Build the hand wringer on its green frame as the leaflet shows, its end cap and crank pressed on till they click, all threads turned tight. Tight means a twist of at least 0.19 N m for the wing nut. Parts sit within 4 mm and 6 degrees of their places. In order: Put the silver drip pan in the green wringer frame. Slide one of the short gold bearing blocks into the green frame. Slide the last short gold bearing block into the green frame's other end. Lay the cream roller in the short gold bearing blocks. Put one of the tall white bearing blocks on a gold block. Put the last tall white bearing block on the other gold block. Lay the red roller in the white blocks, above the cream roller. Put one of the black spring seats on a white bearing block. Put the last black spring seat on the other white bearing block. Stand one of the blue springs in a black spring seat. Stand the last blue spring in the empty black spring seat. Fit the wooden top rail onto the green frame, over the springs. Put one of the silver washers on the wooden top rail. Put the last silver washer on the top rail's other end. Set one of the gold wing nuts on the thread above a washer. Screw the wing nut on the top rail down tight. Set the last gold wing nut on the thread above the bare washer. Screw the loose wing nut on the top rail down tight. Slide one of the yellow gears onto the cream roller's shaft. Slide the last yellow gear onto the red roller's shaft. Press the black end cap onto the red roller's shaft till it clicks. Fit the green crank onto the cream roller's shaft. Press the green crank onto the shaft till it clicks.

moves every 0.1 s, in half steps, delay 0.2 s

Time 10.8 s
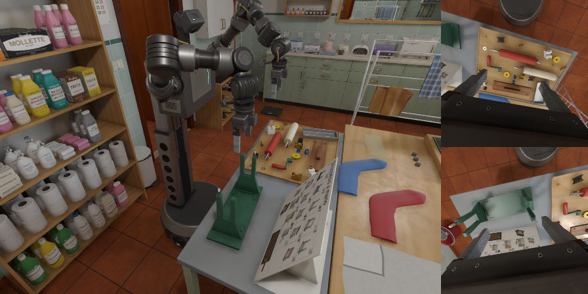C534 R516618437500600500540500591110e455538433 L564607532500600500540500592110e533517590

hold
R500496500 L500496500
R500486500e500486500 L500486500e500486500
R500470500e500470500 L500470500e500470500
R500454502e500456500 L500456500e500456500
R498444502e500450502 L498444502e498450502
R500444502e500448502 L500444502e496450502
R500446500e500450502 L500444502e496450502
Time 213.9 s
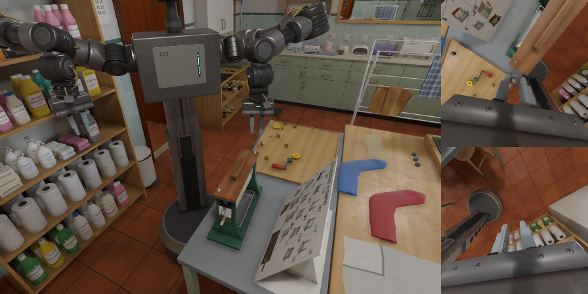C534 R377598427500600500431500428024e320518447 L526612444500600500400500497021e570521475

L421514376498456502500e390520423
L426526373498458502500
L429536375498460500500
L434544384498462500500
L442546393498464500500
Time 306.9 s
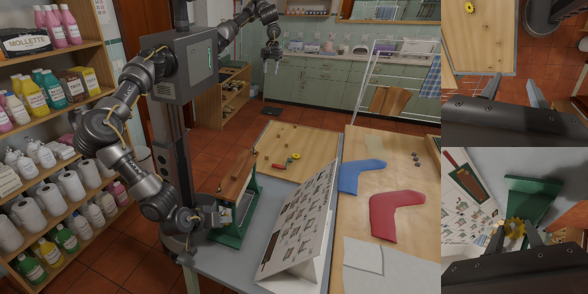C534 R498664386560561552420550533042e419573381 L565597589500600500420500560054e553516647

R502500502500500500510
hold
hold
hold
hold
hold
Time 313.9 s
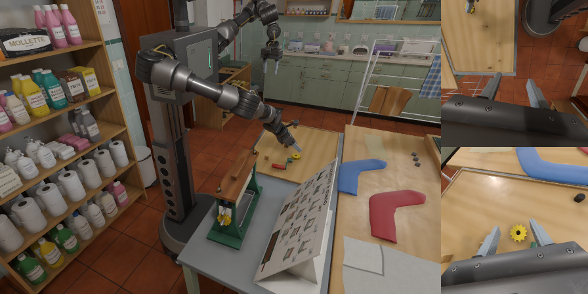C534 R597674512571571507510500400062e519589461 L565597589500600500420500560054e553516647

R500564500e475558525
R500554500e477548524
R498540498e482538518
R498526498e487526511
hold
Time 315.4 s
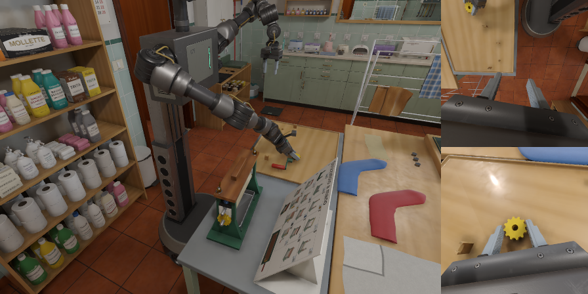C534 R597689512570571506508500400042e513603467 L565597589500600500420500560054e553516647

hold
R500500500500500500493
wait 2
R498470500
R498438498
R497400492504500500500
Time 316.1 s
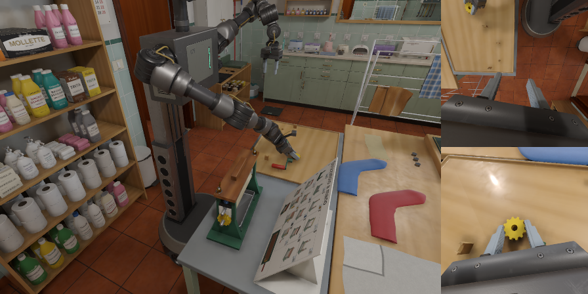C534 R597687513570571505508500400042e514602466 L565598589500600500420500560054e553516647

R490380481506502503500
R478366463512506503500
R466364448516510504500
R453372430522514504500
R447382418525516507500e467454380
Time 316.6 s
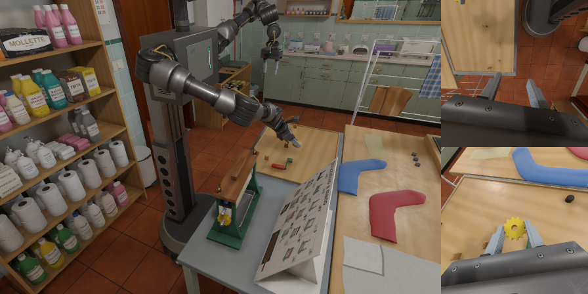C534 R593660507570571508504507400042e516588446 L565598589500600500420500560054e553516647

R438394405529518509500e455456380
R433404398531520510500e445456381
R429414394531522510500e433458382
R426424391533522512500e420460384
R422432389535522514500e406462387
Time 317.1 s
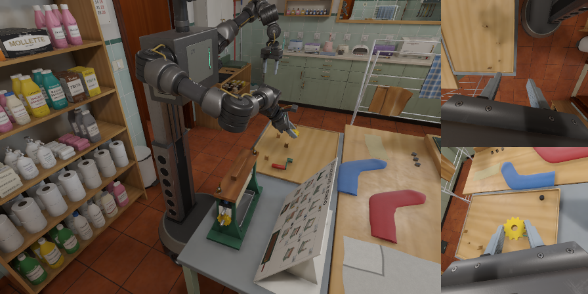C534 R578635485567573514488530405042e505578417 L565598589500600500420500560054e553517647

R418438384537524514500e391464391
R417442380537526514500e377468396
R415450378536526516500e366468405
R415456380538526516500e355472415
R413460378538526516500e347472429
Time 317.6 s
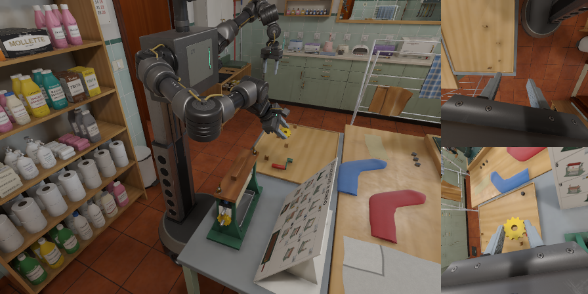C534 R559621458563574523466553422042e479570392 L565597589500600500420500560054e553516647

R413466378538526518500
R411470377538526520500
R411476377538528520500
R409482377538528520500
R409490375540528523500
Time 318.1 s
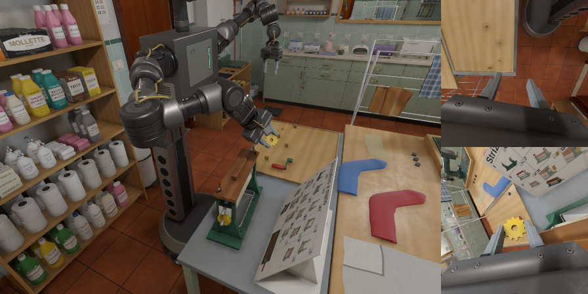C534 R539613429558575533443566451042e443564379 L565597589500600500420500560054e553516647

R409494375540528525500
R409502375539528527500
R409510377537530526500
R409522379539530529500
R410534383539530531500
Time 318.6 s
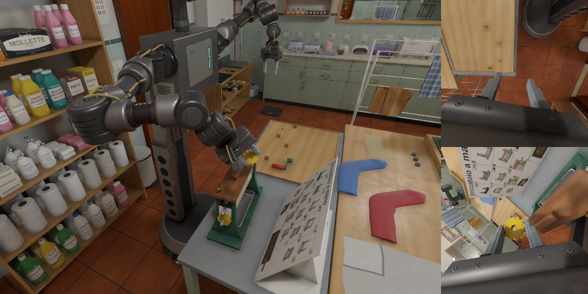C534 R517612399552573544423562488042e419560379 L565597589500600500420500560054e553516647

R413552392539530532500
R417570400537530532500e525506495
R428598422535526532500
R445618448529524527500
R470630485520516522500
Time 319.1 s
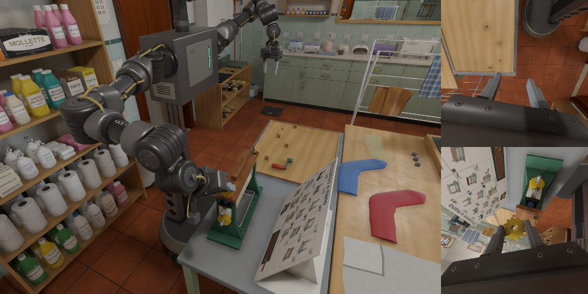C534 R496625374547569555412539526042e420562379 L565597589500600500420500560054e553516647

R489626511512510515500
R503598527505504509500
R505568527
R504534517
hold
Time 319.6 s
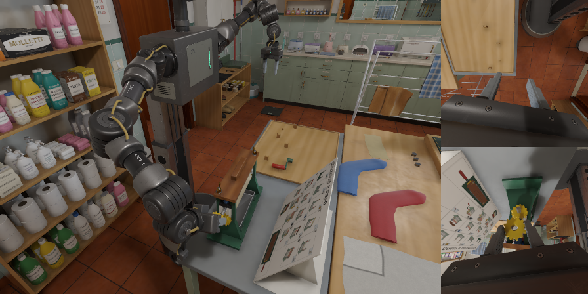C534 R493651375544568559411525537042e428573380 L565597588500600500420500560054e553516647

hold
hold
hold
hold
hold
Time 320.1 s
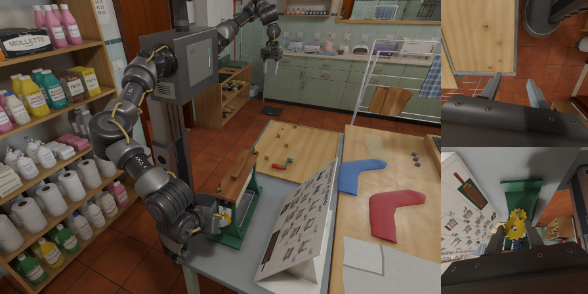C534 R493653375544569558411526537042e427574380 L565597589500600500420500560054e553516647

R507500513
R513500524
R513500526
R510498521500502498500
R508498521
R509500525
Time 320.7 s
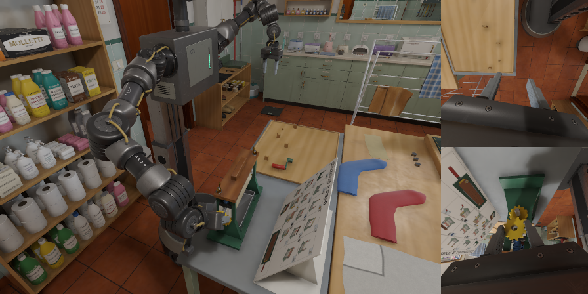C534 R496653380544569558411526537042e425574380 L565597589500600500420500560054e553516647

R513498528
R511498527
R508498519e492496499
Re498494496
hold
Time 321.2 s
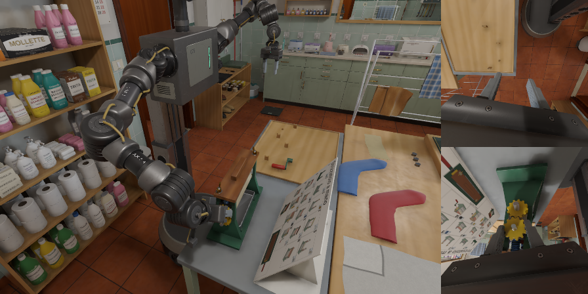C534 R498653385544568558411526537042e422575381 L565597589500600500420500560054e553516647

hold
hold
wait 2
R500502502
hold
hold
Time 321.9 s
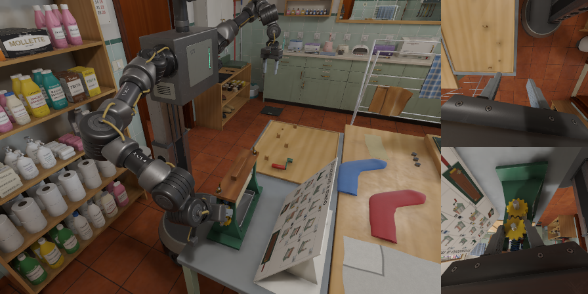C534 R498653386544568558411526537042e422574380 L565597589500600500420500560054e553516647

hold
R500500502500500502510
hold
hold
hold
R498498496
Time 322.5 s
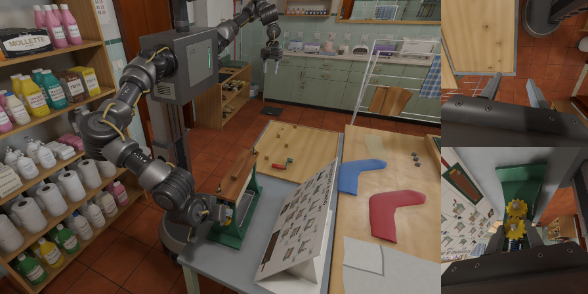C534 R498653386544569558411526537050e422574380 L565597589500600500420500560054e553516647

R487490476
R475476455500500498493
R473450451
R478424459500500500493
R488392479
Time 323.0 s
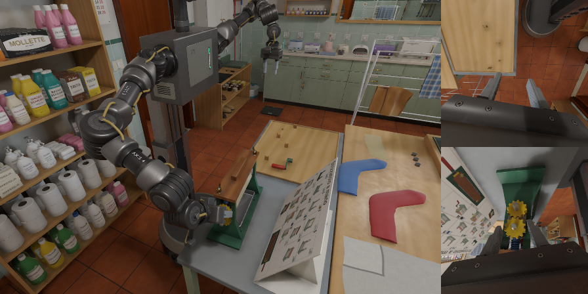C534 R495650380544568558411526537045e422572380 L565597589500600500420500560054e553516647

R495370491
R500364502e478442498
R502376502e486440498
R500404502e492454499
R500434500e500470500
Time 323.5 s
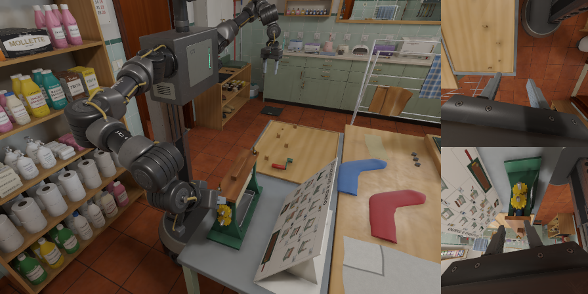C534 R493623376544569558411526538039e417559379 L565597589500600500420500560054e553516647

R500466500e502484500
hold
hold
hold
hold
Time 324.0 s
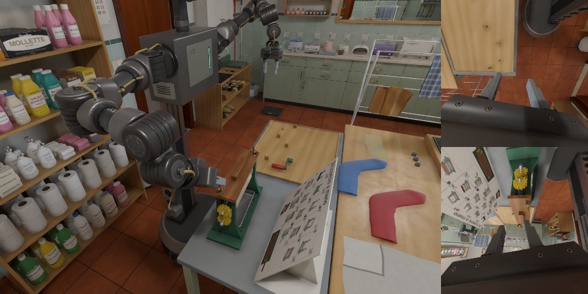C534 R493611376544569558411526538039e417555379 L565597589500600500420500560054e553516647

B500500506
B500500517
B500500530
R504498502 L500500504 B500500542
R504498504 B500500553
R504498504500498500500 B500500563
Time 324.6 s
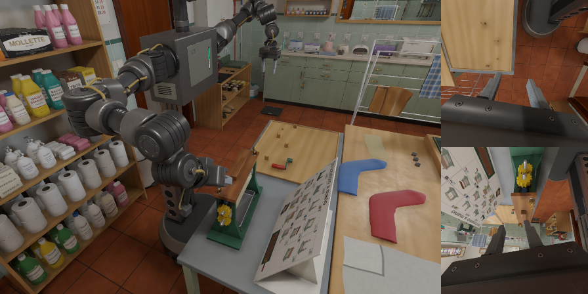C534 R502611379541568560409526532039e429555378 L562597595500600500417500556054e545516655

L500502504 B500500570
R502500502 B500500576
B500500579
B500500582
B500500582
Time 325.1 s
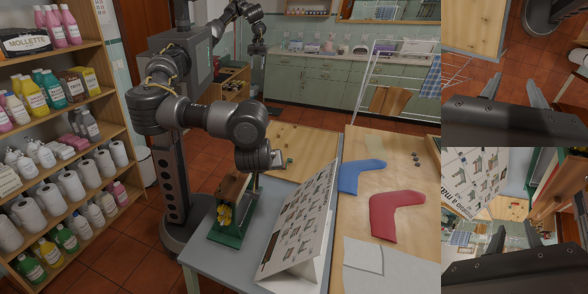C534 R539611398525568569404526509039e471555379 L545598622500600500406500534054e512517677

B500500579
B500500575
B500500570
B500500561
B500500551
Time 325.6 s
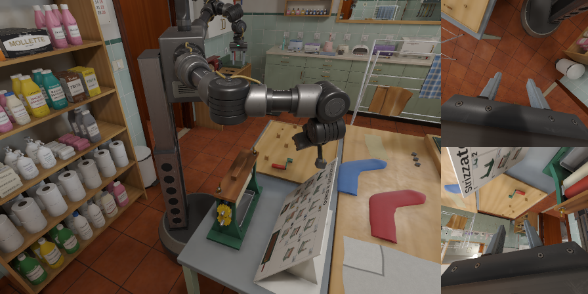C534 R575611431504568573405526482039e514555392 L518598647500600500400500507054e472517690

R498500498 L500498498 B500500540
B500500528
R498500496 L502498498 B500500516
R499500494
L502500496
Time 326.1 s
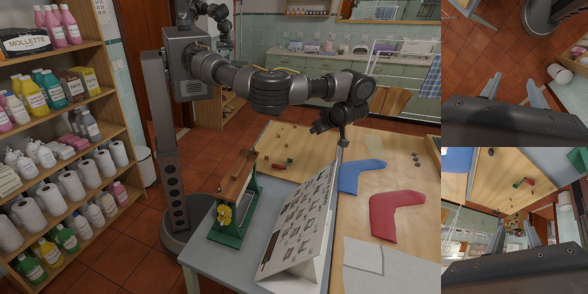C534 R589611452493568573409526467039e532555403 L501598657500600500400500492054e452517693

hold
hold
R500500502500502500500 L500500502
hold
hold
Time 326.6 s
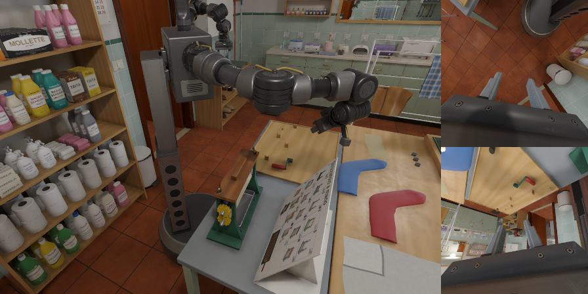C534 R590611451493568573409526467039e532555403 L500597657500600500400500491054e452516693

hold
hold
R515534508482496482500
R530570515462492464500
R545604525442486445500
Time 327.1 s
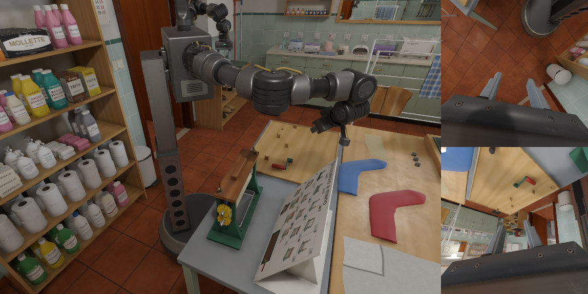C534 R590611452494569572409526468039e531555402 L501597657500600500400500491054e452516693

R557618527430484438500
R563626529425480435500
R565624527420480439500
R563626527418478443500e577546567
R561624529413478446500e593558589
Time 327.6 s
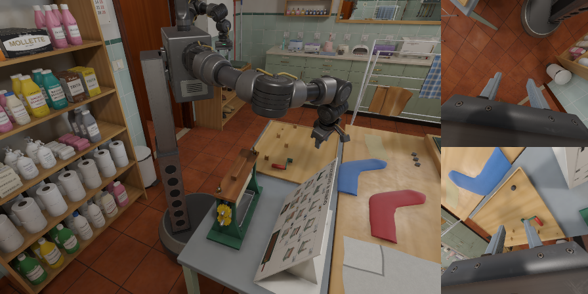C534 R602638457524592531431539439039e536561406 L500597657500600500400500491054e452516693

R557620527415480452500e594574609
R551614526418482459500e588588627
R538594520437488469500e564578612
R525574515456492479500
R511538505479496488500
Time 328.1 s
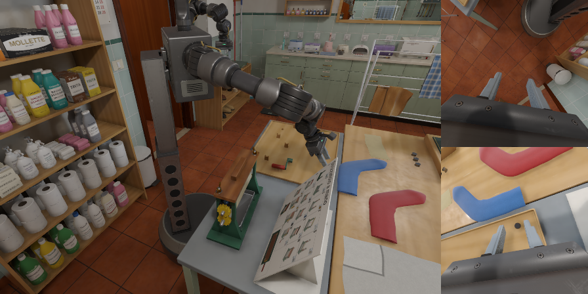C534 R616666463557579478454509412039e556578430 L501597657500600500400500491054e452517693

R502516500491498495500
hold
hold
hold
hold
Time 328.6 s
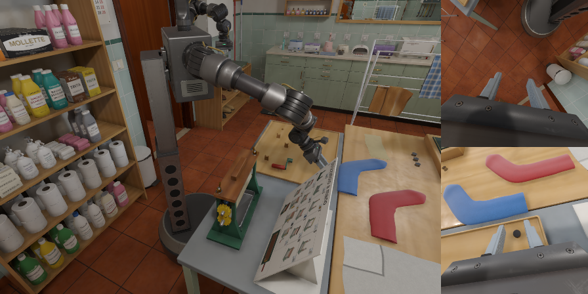C534 R618673464564571469457500410039e558582436 L500597657500600500400500491054e452516693

hold
R502500502
hold
hold
hold
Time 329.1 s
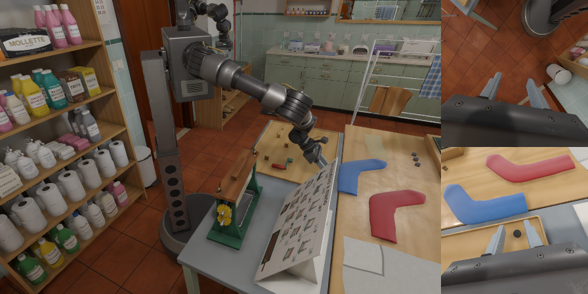C534 R618673465564571469457500410039e558582436 L500597657500600500400500491054e452516693

hold
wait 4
R498500498
hold
hold
hold
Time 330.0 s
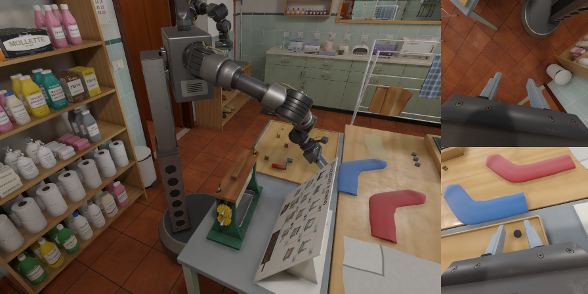C534 R618673465564571469457500410039e558582436 L501598657500600500400500491054e452516693

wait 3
R500524502
R500550504
R500566504
R502558502500500498500
R500548502
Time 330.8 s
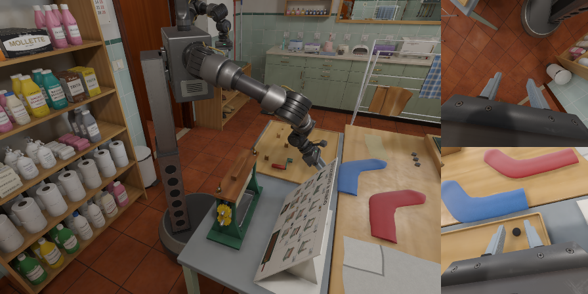C534 R618681465563571469457500410039e558586439 L500597657500600500400500491054e452516693

R500534500
R498518500
hold
hold
R500500500500500500461
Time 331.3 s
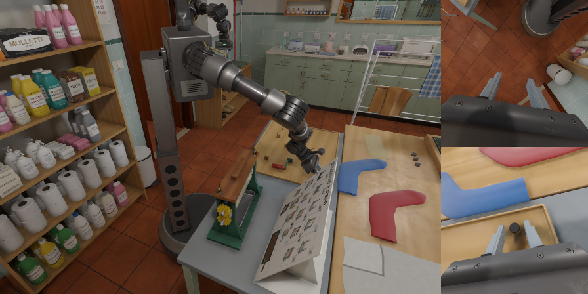C534 R618688465564570469457500410039e558590442 L500597657500600500400500491054e452516693

hold
hold
hold
hold
hold
hold
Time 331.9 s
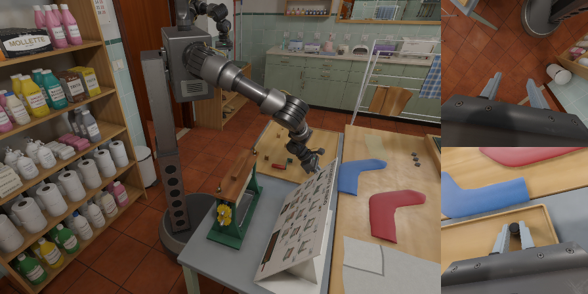C534 R618689465564570469457500410021e558590442 L500597657500600500400500491054e452516693

hold
R500472500
R498442498504500500500
R493412493516500504500
R484398484529502509500e474422413
R475384475546504517500
R467378468562506523500
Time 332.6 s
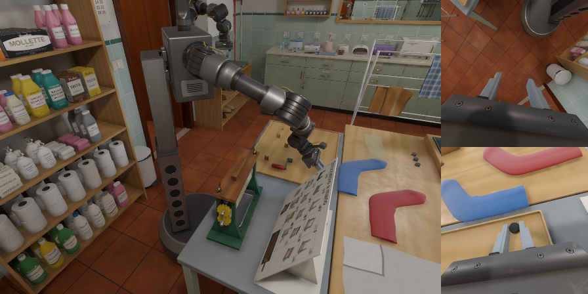C534 R617675464562574475456507410021e556581432 L501598657500600500400500491054e452516693

R460376465571506528500
R456372465575506531500
R454372465575508534500
R454370463576508539500
R454370463578508541500
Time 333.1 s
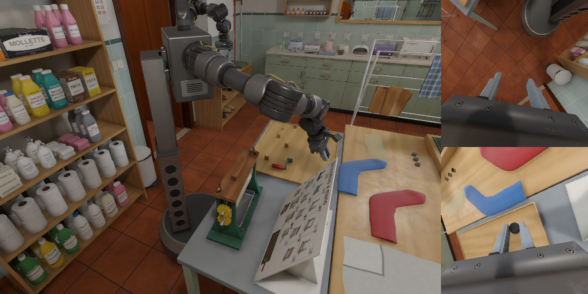C534 R607645456544588518446542427021e534562404 L500597657500600500400500491054e452516693

R452370460578508543500
R454374463572506544500
R458382465566504544500
R467404472554502536500
R476426479541502527500
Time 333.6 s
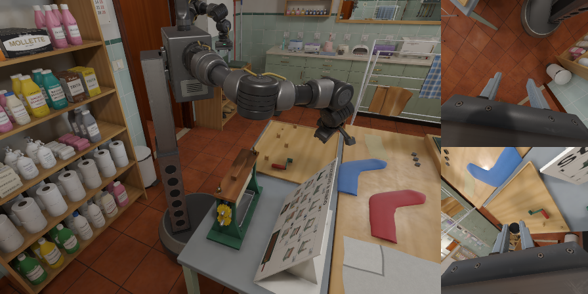C534 R596615447518573565425554461021e521556396 L500597657500600500400500491054e452516693

R487458489524500517500
hold
hold
hold
hold
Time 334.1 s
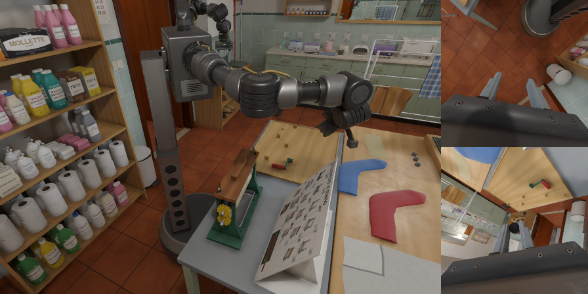C534 R593605444510561578418550471021e522555397 L501597657500600500400500491054e452516693

B500500497
B500500489
B500500477
R498500498 B500500464
R498500496 L502498496 B500500452
B500500442
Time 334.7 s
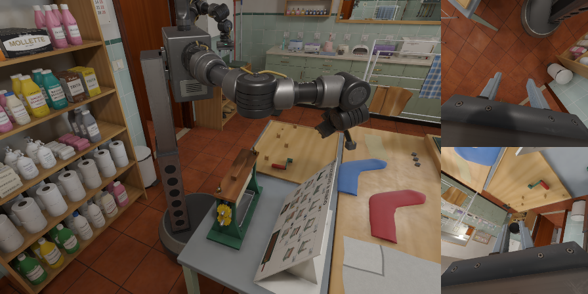C534 R589605438513561578417550474021e514555393 L505598655500600500400500495054e461516692

R498500496 B500500433
R498500498 L500500498 B500500426
B500500423
R498500500 B500500420
R498500500 B500500417
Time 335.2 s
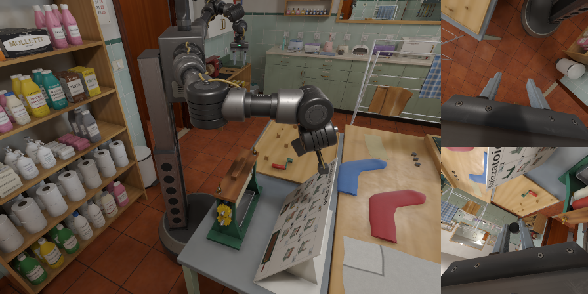C534 R562605407530561573414550494021e477555380 L530597637500600500402500518054e497516683

L500500500 B500500418
B500500423
B500500428
B500500437
L500500504 B500500444
